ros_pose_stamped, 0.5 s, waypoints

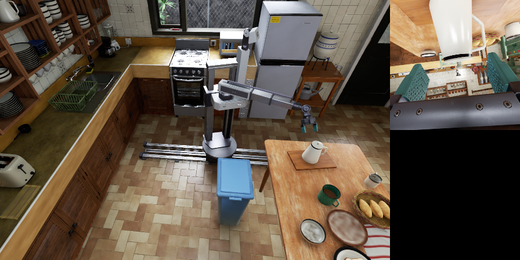R 651 544 85, 75 -1 -67, 1 100 0, 94. Base. Camera 1700 -590 1297, -71 12 -69, 18 98 -2
pose: {position: {x: 0.6515, y: 0.5440, z: 0.0847}, orientation: {x: 0.005, y: 0.913, z: -0.004, w: 0.409}}
gripper: {position: 0.0940}
base: {forward: 0.0000, left: 0.0000, turn_left: 0.000}

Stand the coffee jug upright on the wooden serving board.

finished: true
